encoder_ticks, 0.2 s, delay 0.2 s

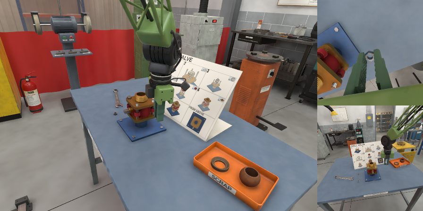R joints -3 40 98 0 42 47, 877 48 120, 0 0 -100, -69 -73 0, 16. Torso joints 588. Base. Camera 394 -186 466, 79 39 -48, 46 -89 5
2011,2498,3165,2051,2528,2578,16,588,0,0,2048

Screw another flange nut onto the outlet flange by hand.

1985,2506,3058,2050,2628,2438,13,588,0,0,2048
